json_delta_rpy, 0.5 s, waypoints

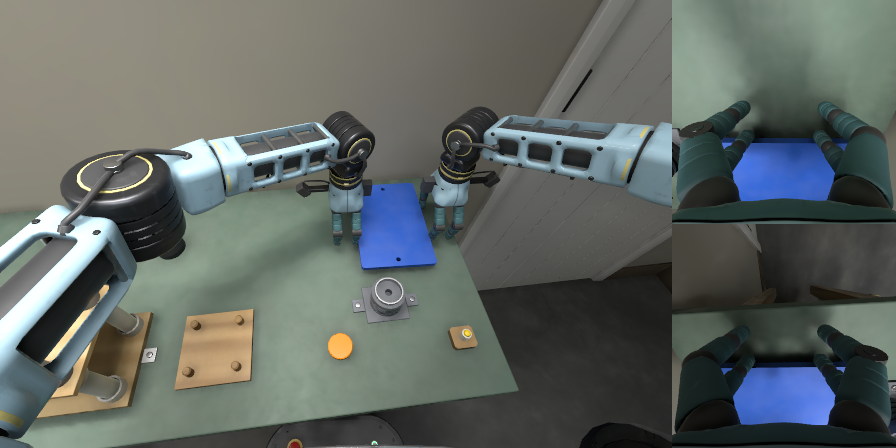R 528 -237 26, 0 0 -100, -100 -3 0, 70, tips 19 -43 131, 19 43 131, -19 43 131, -19 -43 131. L 521 -37 26, 0 0 -100, 100 3 0, 70, tips 19 43 131, 19 -43 131, -19 -43 131, -19 43 131. Base. Camera 129 -4 554, 60 -2 -80, -4 -100 0

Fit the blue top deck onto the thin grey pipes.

{"right": {"position": {"x": -0.1, "y": 2.7, "z": 53.0}, "rotation": {"roll": 0.5, "pitch": -0.1, "yaw": 0.5}, "grip": 0.63, "thumb": {"thumb_x": 0.0, "thumb_y": 0.2, "thumb_z": 0.3}, "index": {"index_x": 0.0, "index_y": -0.4, "index_z": -0.6}, "middle": {"middle_x": 0.0, "middle_y": 0.3, "middle_z": 0.0}, "ring": {"ring_x": 0.0, "ring_y": -0.5, "ring_z": -0.2}}, "left": {"position": {"x": 0.2, "y": -2.3, "z": 52.0}, "rotation": {"roll": -0.1, "pitch": -0.1, "yaw": 0.0}, "thumb": {"thumb_x": 0.0, "thumb_y": -0.2, "thumb_z": -0.1}, "index": {"index_x": 0.0, "index_y": -0.8, "index_z": -0.1}, "middle": {"middle_x": 0.0, "middle_y": -0.6, "middle_z": -0.1}, "ring": {"ring_x": 0.0, "ring_y": 1.4, "ring_z": -0.1}}, "base": {"forward": -0.2, "left": 0.2, "turn_left": 0.0}}
